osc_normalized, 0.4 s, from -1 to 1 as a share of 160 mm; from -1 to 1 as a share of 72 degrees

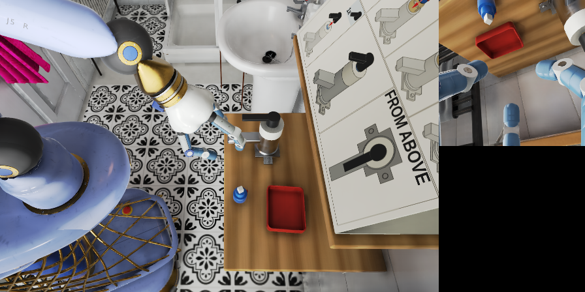R 444 -142 1012, 45 -32 -83, 89 18 41, 54, tips 0 -35 147, 31 18 146, -30 17 147. Camera 335 -405 1486, 18 47 -86, 92 -39 -3

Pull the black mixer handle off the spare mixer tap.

[0.249, 0.410, -0.043, -0.130, 0.002, 0.292, 0.24, 0.000, 0.000, 0.000, 0.000, 0.000, 0.000, 0.000, 0.000, 0.000]
